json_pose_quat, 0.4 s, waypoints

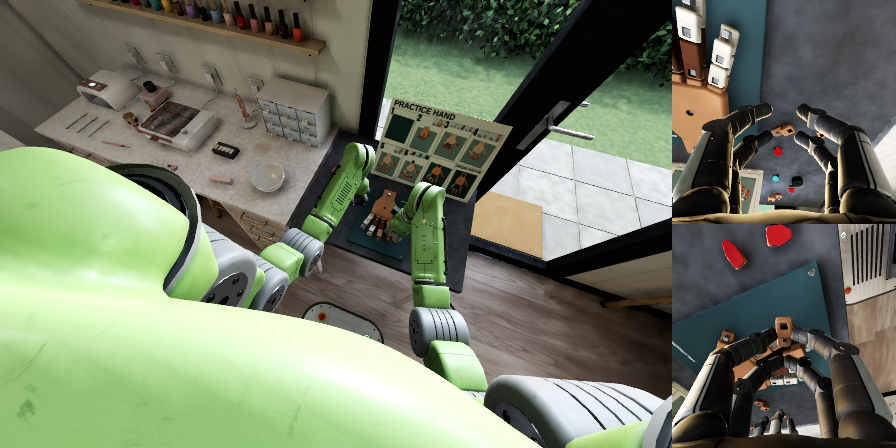R 473 -41 64, 4 13 -99, -94 34 1, 12, tips 19 -13 146, 18 15 146, -18 5 146, -18 -5 146. L 557 143 63, 12 3 -99, -15 99 2, 27, tips 18 21 147, 18 -21 147, -18 -21 146, -18 21 146. Base. Camera 91 24 798, 41 17 -90, 38 -93 0
{"right": {"position": [0.473, -0.041, 0.064], "rotation": [0.052, -0.574, 0.816, 0.042], "gripper": 0.012, "thumb": [0.019, -0.013, 0.146], "index": [0.018, 0.015, 0.146], "middle": [-0.018, 0.005, 0.146], "ring": [-0.018, -0.005, 0.146]}, "left": {"position": [0.557, 0.143, 0.063], "rotation": [0.060, -0.077, 0.995, 0.013], "gripper": 0.027, "thumb": [0.018, 0.021, 0.147], "index": [0.018, -0.021, 0.147], "middle": [-0.018, -0.021, 0.146], "ring": [-0.018, 0.021, 0.146]}, "base": [0.000, 0.000, 0.000]}

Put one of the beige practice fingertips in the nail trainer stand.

{"right": {"position": [0.455, 0.032, 0.066], "rotation": [0.027, -0.873, 0.483, 0.064], "gripper": 0.000, "thumb": [0.019, 0.007, 0.135], "index": [0.018, -0.015, 0.130], "middle": [-0.018, -0.025, 0.126], "ring": [-0.018, 0.025, 0.126]}, "left": {"position": [0.572, 0.194, 0.061], "rotation": [0.055, -0.514, 0.855, 0.036], "thumb": [0.018, 0.022, 0.147]}, "base": [0.001, 0.000, 0.000]}
